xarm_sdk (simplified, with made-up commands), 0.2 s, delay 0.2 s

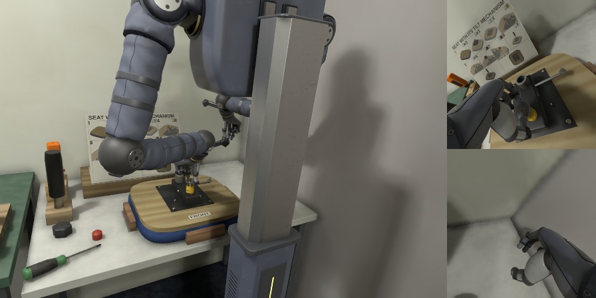R 531 -244 220, 0 0 -100, 57 -82 0, 41, tips 15 19 124, 24 75 125, 6 75 125, -10 40 66, -22 39 59. L 281 47 148, 5 -5 -100, -99 -16 -4, 19, tips 15 -21 107, 18 -64 109, 6 -45 65, -10 -42 57, -22 -41 52. Base. Camera -580 408 589, 82 -47 -31, -47 -88 8
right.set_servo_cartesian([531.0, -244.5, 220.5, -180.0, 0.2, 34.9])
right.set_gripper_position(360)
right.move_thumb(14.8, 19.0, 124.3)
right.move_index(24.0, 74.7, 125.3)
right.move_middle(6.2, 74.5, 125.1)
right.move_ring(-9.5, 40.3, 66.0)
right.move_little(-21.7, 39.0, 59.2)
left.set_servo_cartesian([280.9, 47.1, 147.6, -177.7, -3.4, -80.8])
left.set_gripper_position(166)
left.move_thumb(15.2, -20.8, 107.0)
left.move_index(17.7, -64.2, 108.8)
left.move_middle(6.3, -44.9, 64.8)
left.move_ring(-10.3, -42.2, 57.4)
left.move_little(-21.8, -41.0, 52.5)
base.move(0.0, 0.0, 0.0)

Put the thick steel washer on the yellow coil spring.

right.set_servo_cartesian([530.9, -244.3, 220.6, -180.0, 0.2, 34.9])
right.set_gripper_position(356)
right.move_thumb(14.9, 19.7, 124.4)
right.move_middle(6.2, 74.6, 125.0)
right.move_ring(-9.6, 40.6, 65.3)
right.move_little(-21.6, 39.0, 59.3)
left.set_servo_cartesian([280.7, 47.1, 133.9, -177.6, -3.4, -80.8])
left.set_gripper_position(33)
left.move_thumb(14.6, -22.9, 105.4)
left.move_index(18.6, -58.1, 106.2)
left.move_middle(6.3, -44.9, 64.7)
left.move_ring(-10.6, -41.6, 57.9)
left.move_little(-21.2, -40.2, 53.2)
base.move(-0.1, 0.0, 0.0)
